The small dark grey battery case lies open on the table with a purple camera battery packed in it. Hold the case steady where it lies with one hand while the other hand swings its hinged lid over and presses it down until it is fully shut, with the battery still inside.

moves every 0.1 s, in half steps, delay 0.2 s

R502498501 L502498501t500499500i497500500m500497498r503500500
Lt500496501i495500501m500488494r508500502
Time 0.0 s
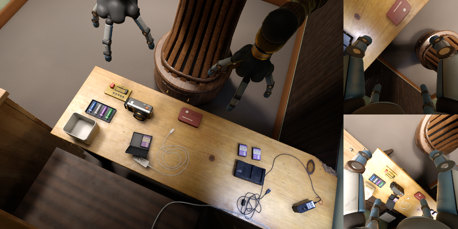C568 R469654387500600500592500461195t500390679i609500679m500609679r391500679e429590483 L576669350500600500408500539195t500610679i610500679m500390679r390500679e644613428

Lt500477507i495500501m500486494r515500505
Lt500477507i494500501m500486493r515500504
Lt500476506i494500501m500488493r515500504
Lt500473503i495500501m500491494r516500503
Lt500469499i495500500m500491493r516500502
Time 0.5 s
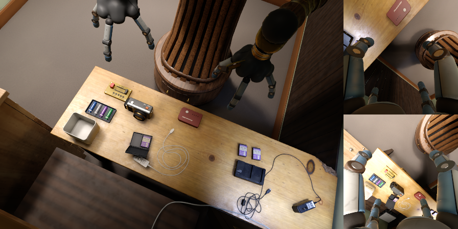C568 R469654387500600500592500461195t500390679i609500679m500609679r391500679e429590483 L576669350500600500408500539193t500589685i603500680m500376672r405500683e643613428

Lt500469497i495500500m500491493r516500502
Lt500470494i496500500m500491493r516500501
Lt500471491i495500500r516500500
Lt500472489i495500500r516500500
Lt500474486i495500500r515500499
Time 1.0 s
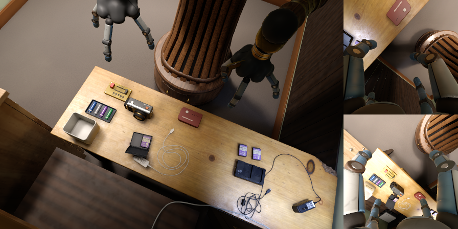C568 R469654387500600500592500461195t500390679i609500679m500609679r391500679e429590483 L576669350500600500408500539161t500543683i596500680m500362662r428500686e643613428

Lt500476484i495500500r515500498
Lt500480487i495500500r515500498
Lt500484490i495500499r515500497
L502500504t500487494i496500499r514500497
L502498504t500488494i496500499r514500497
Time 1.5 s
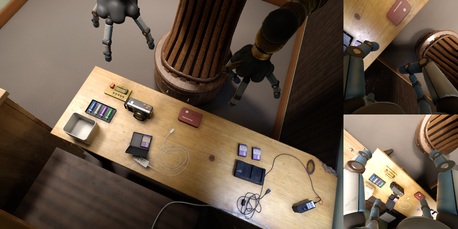C568 R469654387500600500592500461195t500390679i609500679m500609679r391500679e429590483 L576669350500600500408500539124t500504662i588500680m500361661r451500684e643613428

L502498504t500488493i497500499r512500497
Lt500488492r511500498
Lt500488491i499500500r508500498
Lt500488490
Rt500498498i511500494m500499499r501500499 Lt500488489
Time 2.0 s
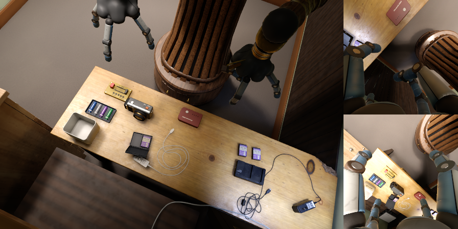C568 R469654387500600500592500461195t500390679i609500679m500609679r391500679e429590483 L576669350500600500408500539105t500485651i583500679m500361661r469500680e644613428

Rt500516505i513500494m500485505r515500505 Lt500488483
Rt500523507i514500493 Lt500491484
Rt500523507i514500493m500485504r515500504 Lt500495491
Rt500524504i511500493m500484503r516500503 Lt500498495
Rt500524503i510500494m500484503r516500503 Lt500499496
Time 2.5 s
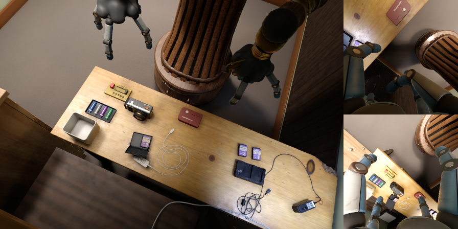C568 R469654387500600500592500461171t500407684i622500673m500597683r403500683e429590483 L576669350500600500408500539087t500467630i583500679m500361661r473500679e644613428

Rt500524502i508500494m500484502r516500502 Lt500499495
Rt500524499i509500493m500484501r516500501 Lt500500495
Rt500524498m500484501r516500501
Rt500524497m500484500r516500500 Lt500501497
Rt500522496m500486500r514500500 Lt500501497
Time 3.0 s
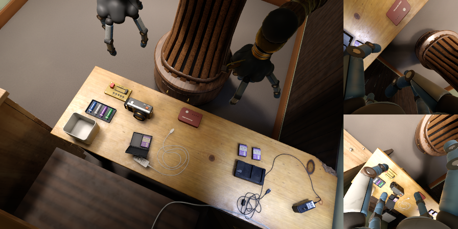C568 R469654387500600500592500461105t500448687i638500662m500572686r428500686e429590483 L576669350500600500408500539086t500466623i583500679m500361661r473500679e644613428

Rt500520495m500486499r514500499 Lt500500498
Rt500519495m500488500r512500500
Rt500514496m500489500r511500500 Lt500499501
Rm500489499r511500499 Lt500500502
R502498504m500488499r512500499
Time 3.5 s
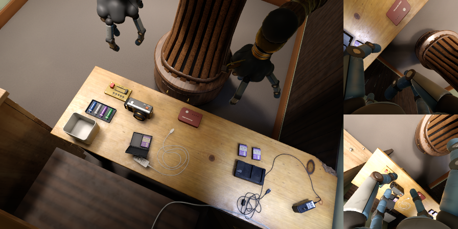C568 R469654387500600500592500461057t500477681i640500661m500554686r446500686e429590483 L576669350500600500408500539086t500466620i583500679m500361661r473500679e644613428

Rm500488498r512500498 Lt500500499
Rm500489499r511500499 Lt500500498
Rm500489498r511500498
Rm500489498r511500498 Lt500501500
Rm500489497r511500497 Lt500500502
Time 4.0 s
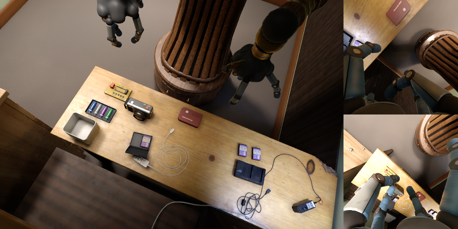C568 R469654387500600500592500461036t500482679i640500661m500537684r463500684e429590484 L576669350500600500408500539086t500466620i583500679m500361661r473500679e644613428

Rm500489497r511500497 Le489504504
Rm500489497r511500497 Le472510516
Rm500491497r509500497 Le461514523
Lt500500499e457514525
Le459514523
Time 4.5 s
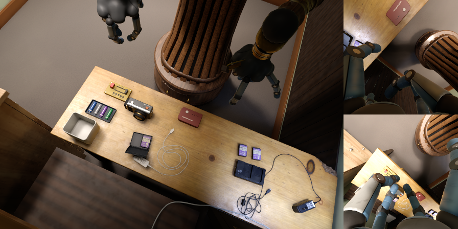C568 R469654387500600500592500461020t500482679i640500661m500521680r479500680e429590484 L576669350500600500408500540086t500466622i583500679m500361661r473500679e641614430

Le457512522
Lt500500501e457512522
Le456510521
Le456508521
Lt500500498e457506519
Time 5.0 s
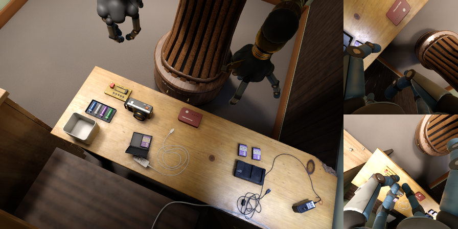C568 R469654387500600500592500461016t500482679i640500661m500518679r482500679e429590483 L576669350500600501408500539086t500466621i583500679m500361661r473500679e630618437

Le461504517
Le463504514
Lt500500501e466504514
Le470502512
R502496494497500500500 L497498500498502499500t500500502
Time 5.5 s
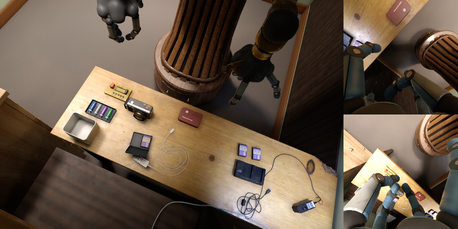C568 R469654387500600500592500461016t500482679i640500661m500518679r482500679e429590483 L576669350500600500408500539086t500466620i583500679m500361661r473500679e619620443

R499490472492500501500 L482498494497510498500
R498486445484498500500 L463496486494520498500e390498517
R495482422477498500500 L442496480492526497500t500500499e385490511
R496478408473498499500 L435492472491532495500t500500498
R497474404470498499500 L431490468489534494500t500500499
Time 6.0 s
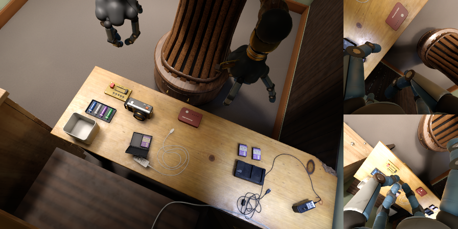C568 R469652378500600492592497461016t500482679i640500661m500518679r482500679e429590481 L570669347500600498413501549086t500466622i583500679m500361661r473500679e605620445

R497474404470498499500 L434492468489534494500t500500501
R498474402470498499500 L432492470489534494500
R498476402469498501500 L434490468488532496500
R497476401469498501500 L434490468490532497500t500500498
R497474404469498501500e508494468 L432492470490534497500
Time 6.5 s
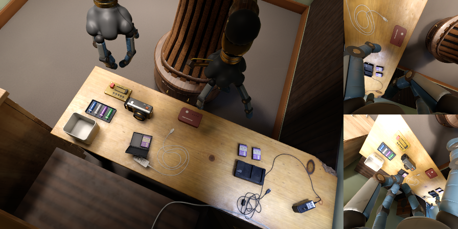C568 R467646350502595467593486465016t500482679i640500661m500518679r482500679e431588472 L551667338503599490433510573086t500466622i583500679m500361661r473500679e583615443

R497474404469498501500e508492468 L432492470490534497500
R498476402467498500500 L434492471490534497500t500500501
R498476402468496498500 L434492468490534497500
R498476402470496499500 L434492468490534497500t500500502
R497476401469498501500 L435492469490534497500
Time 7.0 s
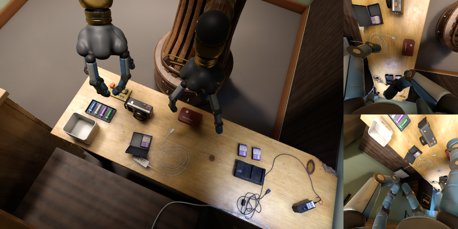C568 R466640322503583444593478472016t500482679i640500661m500518679r482500679e434586462 L532665329502598481460518590085t500466620i583500679m500361661r473500679e571610439

R498476402469500501500 L434492471490534497500
R497474404469498501500 L434492471490534497500
R497476404469498501500e521484448 L435492469490532497500t500500499
R495476402467498500500 L435492469488532499500t500500498e464474474
R499476405470498499500 L437492471491532498500
